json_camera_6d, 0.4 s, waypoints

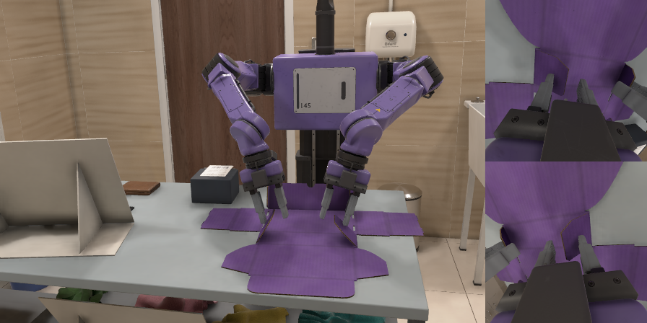R 74 127 1180, 27 96 5, -94 25 24, 44. L 214 128 1154, -26 95 15, -96 -27 10, 44. Base. Camera 493, -4 -96 -26
{"right": {"position": [0.074, 0.127, 1.180], "rotation": [-0.222, 0.115, -0.968, -0.936, 0.253, 0.245], "gripper": 0.044}, "left": {"position": [0.214, 0.128, 1.154], "rotation": [-0.137, 0.121, -0.983, -0.957, -0.273, 0.099], "gripper": 0.044}, "base": [0.000, 0.000, 0.000]}

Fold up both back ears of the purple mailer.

{"right": {"position": [0.091, 0.157, 1.185], "rotation": [-0.223, 0.113, -0.968, -0.936, 0.254, 0.245], "gripper": 0.044}, "left": {"position": [0.200, 0.158, 1.165], "rotation": [-0.137, 0.119, -0.983, -0.956, -0.275, 0.100], "gripper": 0.044}, "base": [0.000, 0.000, 0.000]}
